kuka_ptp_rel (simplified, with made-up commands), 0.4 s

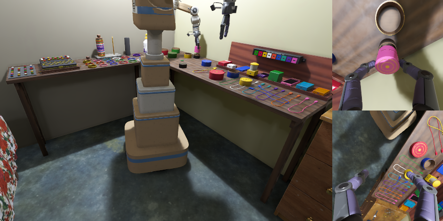R joints 122 56 -111 129 -83 17 110, 307 -338 1033, 0 0 -100, 64 77 0, 89, tips 0 -53 146, 0 53 146. L joints 72 45 -86 58 -63 -6 0, 492 432 838, 20 -4 -98, 19 98 0, 51, tips 0 34 146, 0 -34 147. Torso joints 549. Base. Camera -213 -1254 1142, 21 85 -49, 97 -22 3

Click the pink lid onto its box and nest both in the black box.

R: PTP_REL {A1 0.02, A2 0.02, A3 0.01, A4 0.06, A5 0.00, A6 0.00, A7 0.04}
R: GRIP(89.4)
L: PTP_REL {A1 -0.20, A2 0.03, A3 -0.05, A4 -0.11, A5 0.26, A6 0.06, A7 -0.14}
L: GRIP(35.4)
L: SET_thumb({thumb_x 0.0, thumb_y 1.3, thumb_z 0.3})
